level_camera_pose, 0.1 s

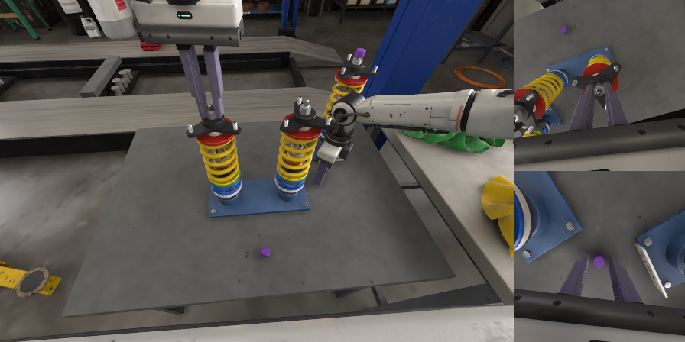R 212 548 407, 0 100 0, 56 0 83, 38. L -85 232 327, 0 100 0, -100 0 9, 18. Base. Head -3 52. Camera 1284, 0 79 61, 100 0 0
R553637352500600500556500583038 L479558332500600500400500509018 B500500500 E500500

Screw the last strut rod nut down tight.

L479558331500600500415499553009
